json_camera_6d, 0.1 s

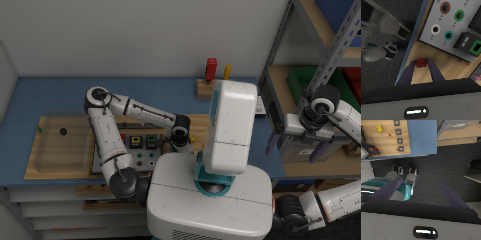R 349 110 991, -7 62 78, 98 17 -5, 128. L -13 181 1317, -6 62 78, -57 -66 48, 46. Base. Camera 2030, 7 -62 -78
{"right": {"position": [0.349, 0.110, 0.991], "rotation": [0.164, -0.764, 0.624, 0.984, 0.169, -0.052], "gripper": 0.128}, "left": {"position": [-0.013, 0.181, 1.317], "rotation": [-0.818, 0.414, -0.398, -0.571, -0.662, 0.485], "gripper": 0.046}, "base": [0.000, 0.000, 0.000]}

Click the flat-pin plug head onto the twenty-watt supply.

{"right": {"position": [0.349, 0.110, 0.991], "rotation": [0.164, -0.764, 0.624, 0.984, 0.169, -0.052], "gripper": 0.128}, "left": {"position": [-0.013, 0.181, 1.317], "rotation": [-0.818, 0.415, -0.398, -0.571, -0.662, 0.485], "gripper": 0.006}, "base": [0.000, 0.000, 0.000]}
